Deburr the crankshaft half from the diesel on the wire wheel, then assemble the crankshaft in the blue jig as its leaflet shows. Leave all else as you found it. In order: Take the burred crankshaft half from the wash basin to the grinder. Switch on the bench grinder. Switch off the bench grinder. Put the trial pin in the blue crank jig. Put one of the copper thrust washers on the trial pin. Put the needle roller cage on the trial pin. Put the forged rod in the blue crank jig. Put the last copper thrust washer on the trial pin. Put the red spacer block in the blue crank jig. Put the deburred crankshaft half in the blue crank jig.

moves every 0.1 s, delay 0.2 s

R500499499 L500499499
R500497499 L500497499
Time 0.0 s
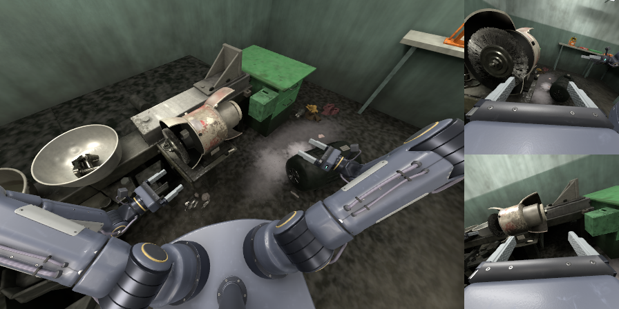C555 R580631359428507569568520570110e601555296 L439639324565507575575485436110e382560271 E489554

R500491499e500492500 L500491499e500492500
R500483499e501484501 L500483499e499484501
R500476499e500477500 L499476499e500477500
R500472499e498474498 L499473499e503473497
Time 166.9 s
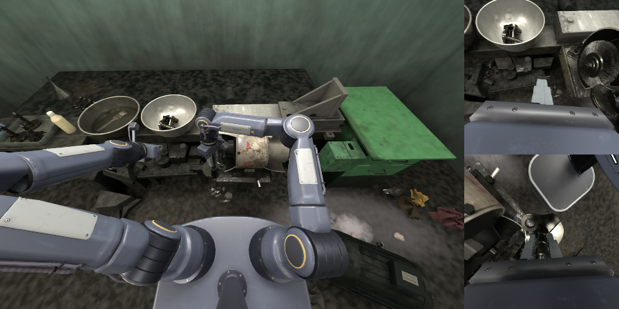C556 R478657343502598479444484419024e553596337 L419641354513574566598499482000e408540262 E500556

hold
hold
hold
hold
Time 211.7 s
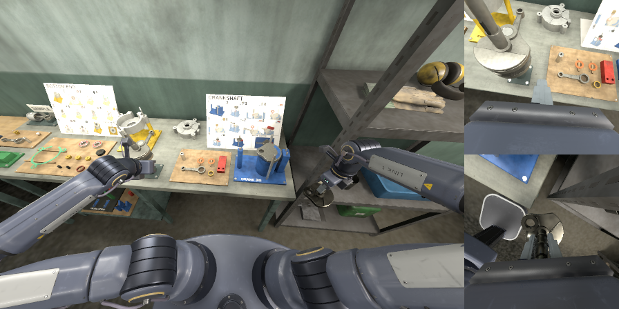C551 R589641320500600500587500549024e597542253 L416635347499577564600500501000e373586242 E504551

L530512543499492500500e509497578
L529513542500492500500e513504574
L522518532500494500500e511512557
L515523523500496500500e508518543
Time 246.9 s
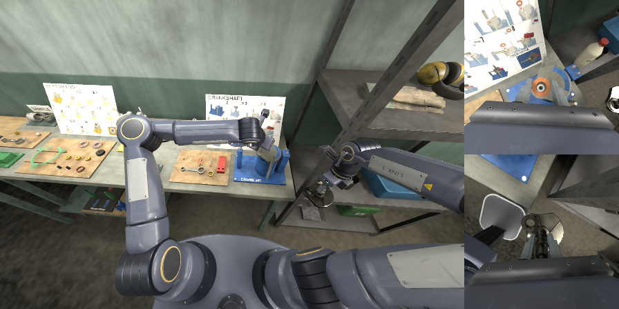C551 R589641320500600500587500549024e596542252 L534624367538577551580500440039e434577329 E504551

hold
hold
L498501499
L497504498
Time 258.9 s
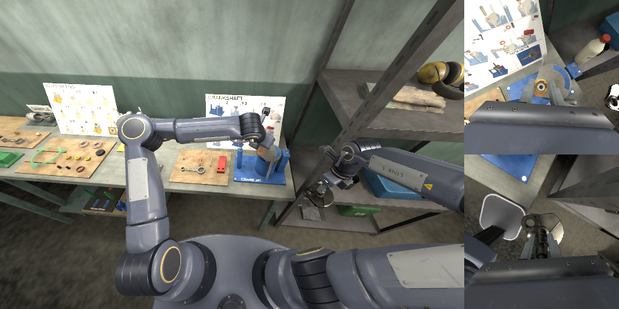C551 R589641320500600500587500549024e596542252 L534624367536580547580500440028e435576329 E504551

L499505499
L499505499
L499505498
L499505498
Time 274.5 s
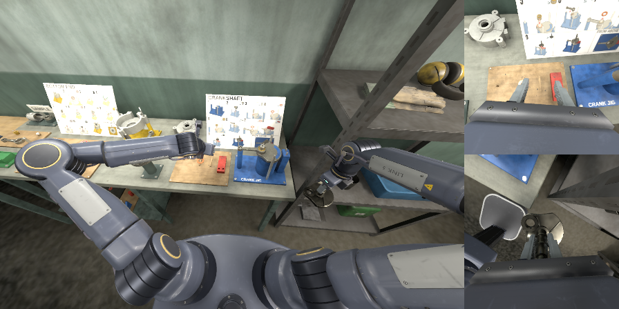C551 R589641320500600500587500549024e597542252 L468641371511579560598502480052e394574303 E504551

L479533503501491499500e491522505
L491529503e496523510
L497522502
L500512501
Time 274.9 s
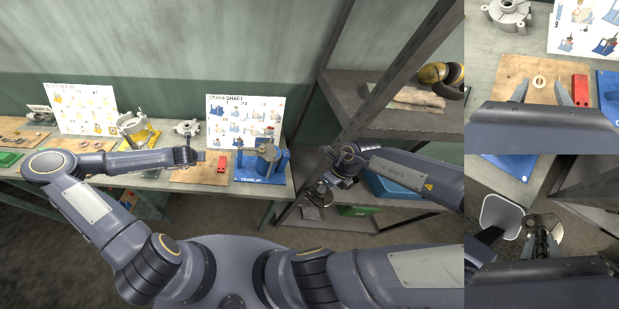C551 R589641320500600500587500549024e597542252 L456656372503578562600500496052e388582302 E504551

hold
hold
hold
hold
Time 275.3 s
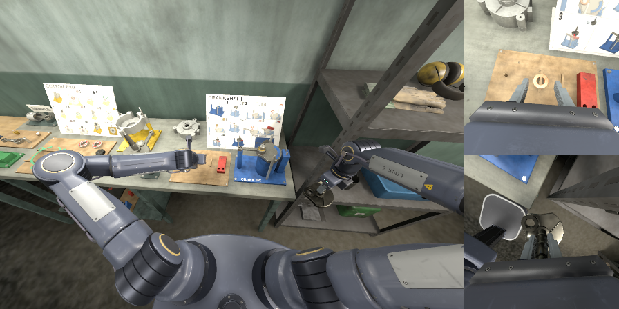C551 R589641320500600500587500549024e597542252 L456660373502578562600500496052e388587305 E504551

hold
hold
hold
L500499499
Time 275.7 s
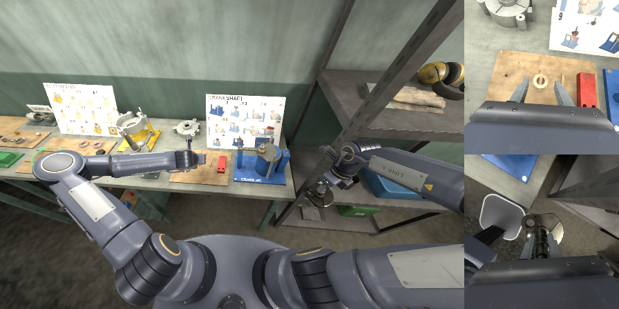C551 R589641320500600500587500549024e597542252 L456660373502578562600500496052e388587305 E504551

hold
hold
hold
L499507504
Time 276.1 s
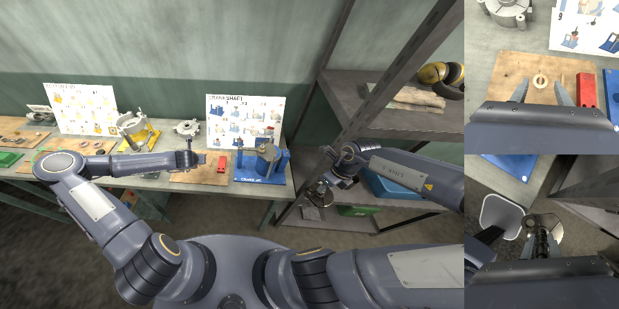C551 R589641320500600500587500549024e597542252 L456660373502578562600500496052e388587305 E504551

L499515508
L499518509
L499517508501500500500
L499514507
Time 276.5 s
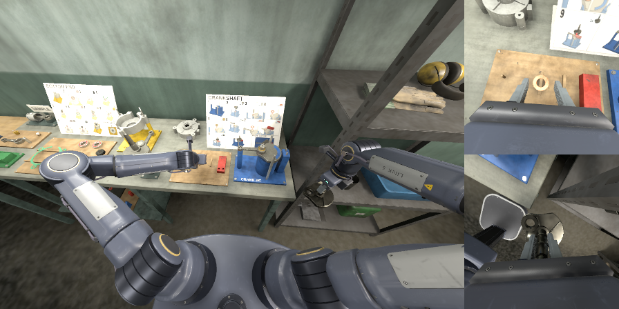C551 R589641320500600500587500549024e597542252 L456664375502578562600500496052e388590306 E504551

L500510505
L500506502
hold
hold
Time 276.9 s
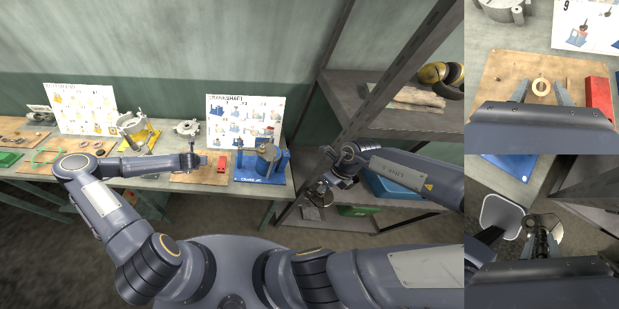C551 R589641320500600500587500549024e597542252 L456670378502578563600500496052e389595309 E504551

L500499499500500500480
hold
hold
L499499499
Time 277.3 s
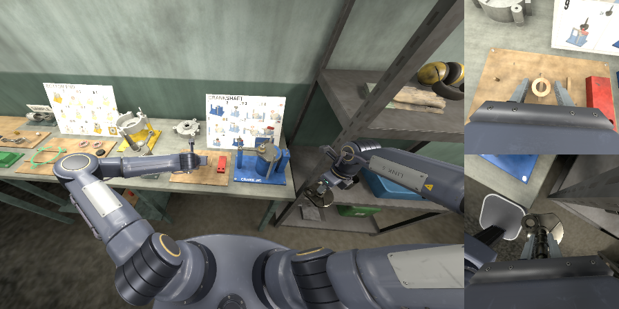C551 R589641320500600500587500549024e597542252 L456670378502578563600500496052e389595309 E504551

hold
hold
hold
L500499499500500500492
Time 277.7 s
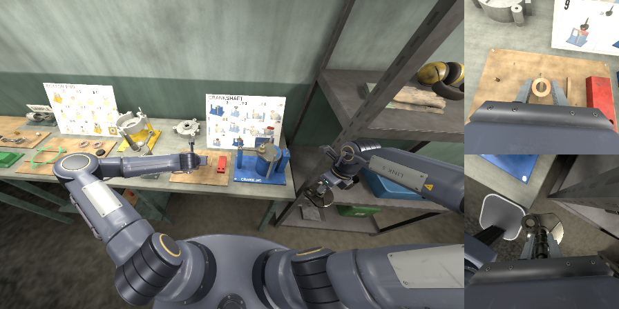C551 R589641320500600500587500549024e597542252 L456670378502578563600500496039e389595309 E504551

hold
hold
hold
L500487499
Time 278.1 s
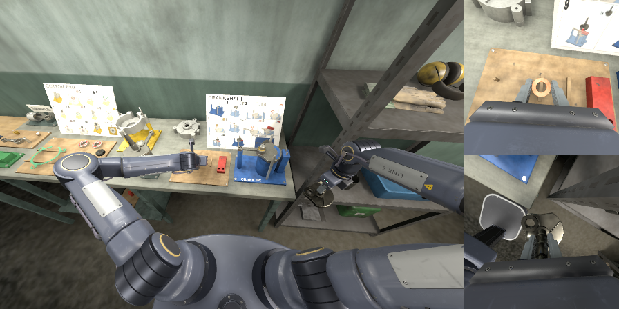C551 R589641320500600500587500549024e597542252 L456670378502578563600500496039e389595309 E504551

L502474499500501500500e500483494
L508462497500504500500e502475492
L514458496500507500500e504472491
L520452495500510500500e507468490
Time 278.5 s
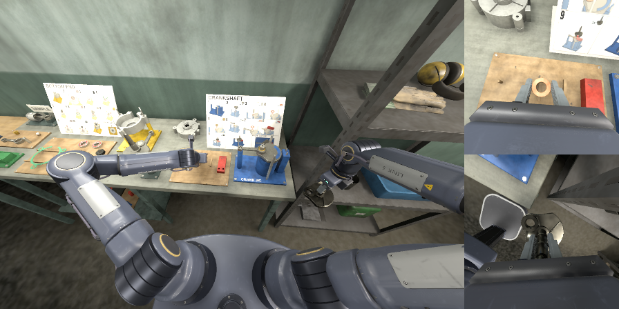C551 R589641320500600500587500549024e597542252 L456663378503578563600500495039e389592308 E504551

L525449495500512500500e508469490
L527447494500513500500e508472491
L529449493500513499500e508477493
L534452493500513499500e511482499
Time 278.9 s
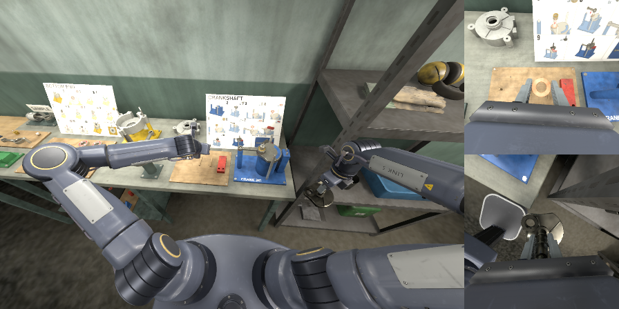C551 R589641320500600500587500549024e597542252 L465643377512578562598500481039e391579304 E504551

L539458493500513500500e515488507
L546467492500512500500e520493516
L552474491501511500500e526495522
L555484491501509500500e531498527
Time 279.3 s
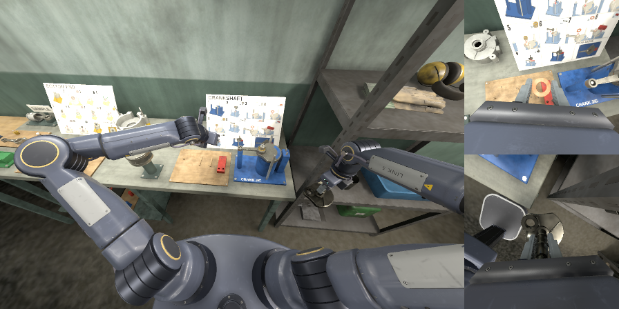C551 R589641320500600500587500549024e597542252 L480625374523578558593500463039e396571304 E504551

L557491491500508500500e535501529
L557495491500508499500e538503529
L557496491500507499500e541503527
L556496491500507500500e543503524
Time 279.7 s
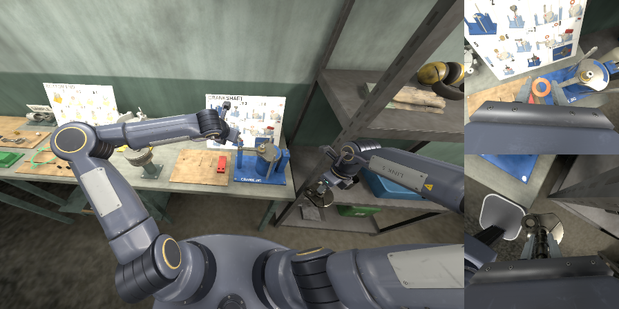C551 R589641320500600500587500549024e597542252 L503619371530578555588500452039e408570314 E504551

L555497491500507500500e543505521
L548501492500506499500e539507518
L538507493501505499500
L522513495
